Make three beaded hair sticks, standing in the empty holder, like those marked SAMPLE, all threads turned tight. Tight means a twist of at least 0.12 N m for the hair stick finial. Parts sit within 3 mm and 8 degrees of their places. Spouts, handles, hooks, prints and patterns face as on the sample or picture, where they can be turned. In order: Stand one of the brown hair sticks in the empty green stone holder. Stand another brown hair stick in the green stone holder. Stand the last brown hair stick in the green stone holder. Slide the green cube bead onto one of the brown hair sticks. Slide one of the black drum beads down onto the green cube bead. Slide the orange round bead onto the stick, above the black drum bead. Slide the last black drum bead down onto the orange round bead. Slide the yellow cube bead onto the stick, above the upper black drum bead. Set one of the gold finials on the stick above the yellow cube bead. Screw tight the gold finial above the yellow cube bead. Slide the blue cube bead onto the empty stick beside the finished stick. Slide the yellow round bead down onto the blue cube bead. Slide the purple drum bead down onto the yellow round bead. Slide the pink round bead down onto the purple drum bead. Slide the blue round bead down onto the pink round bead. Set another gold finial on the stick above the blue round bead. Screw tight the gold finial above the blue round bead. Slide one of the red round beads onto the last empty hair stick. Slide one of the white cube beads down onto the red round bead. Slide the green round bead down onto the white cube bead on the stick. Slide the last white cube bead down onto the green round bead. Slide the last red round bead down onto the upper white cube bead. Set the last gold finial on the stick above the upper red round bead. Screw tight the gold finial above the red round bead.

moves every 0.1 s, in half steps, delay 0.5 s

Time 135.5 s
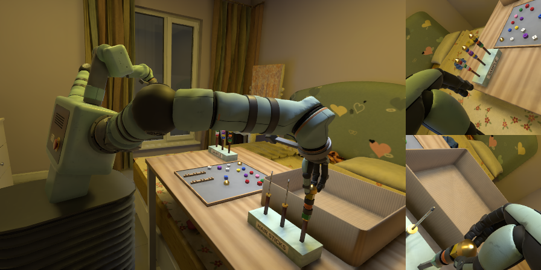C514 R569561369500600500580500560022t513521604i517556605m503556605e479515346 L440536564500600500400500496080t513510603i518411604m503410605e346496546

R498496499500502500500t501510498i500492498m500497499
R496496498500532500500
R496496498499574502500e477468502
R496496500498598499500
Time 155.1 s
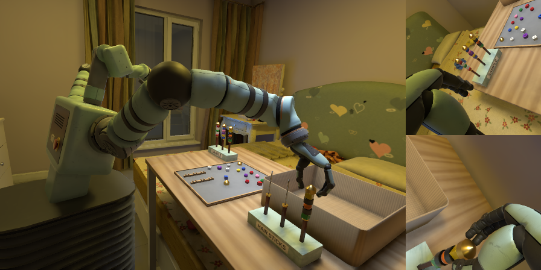C514 R569561369500600500579500438031t513517604i518561606m504561605e482504355 L440535564500600500400500496080t513510603i518411604m503410605e346496546

R498496504501430498500t500505500i500494500m500495500
R499496502501472498500
Rt500505500i500494500m500495500
Rt500504500i500495500m500495500
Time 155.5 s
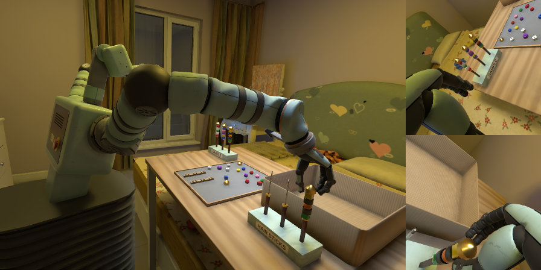C514 R569562369500600499599501514031t513517604i518561606m504561605e475508347 L440536564500600500400500496080t513510603i518411604m503410605e346496546

Rt500501500i500498500m499500500
R497496501t500505498i499496498m500500499
Rt501510497i499494498m500499499
R497496501498502499500t501511497i500493498m500498499
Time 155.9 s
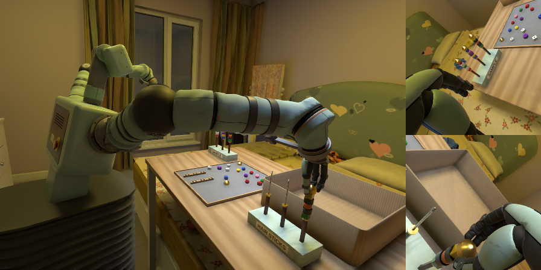C514 R569562369500600500579499561023t513521604i518557606m504557605e480515346 L441535564500600500400500496080t513510603i518411604m503410605e346496546

R498496499498536499500m500497499
R497496496499580502500i500492498
R496494498500600500500e482452516
R497496501501604498500m500497499
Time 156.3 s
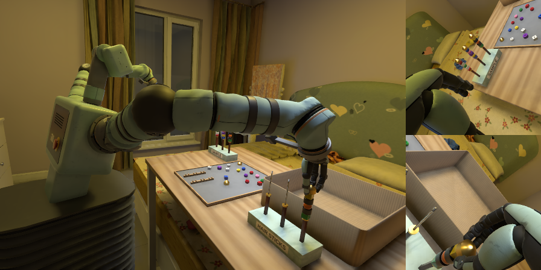C514 R569562369500600501579499561021t513522605i518555606m503555605e480515346 L440535564500600500400500496080t513510603i518411604m503410605e346496546

R497496501501606498500
R498496499500606500500
R499496497501608498500
R499496497499608497500
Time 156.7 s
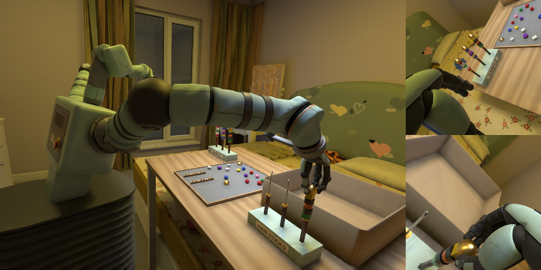C514 R569562369499600500594501535019t513523604i518555605m503555605e477511346 L440535564500600500400500496080t513510603i518411604m503410605e346496546

R498496499498604499500e572562521
R496496498500600500500t502509498i499493498
R495496496500570500500t501504499i499497499m500499500
R495496496500530500500t500499500i500501500m500501500
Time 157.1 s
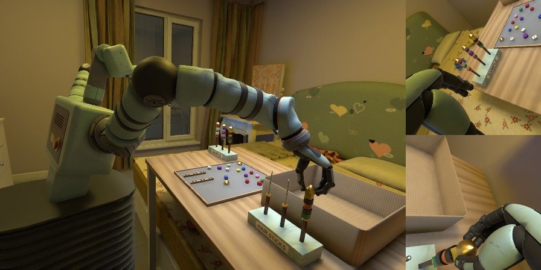C514 R569562369499600500591501458019t512523604i518554605m503555605e479503354 L440536564500600500400500496080t513510603i518411604m503410605e346496546

hold
R492496498t500499500i500502500m500502500
Rt500498500i500502500m500503500
Rt500496500i500504500m500504500
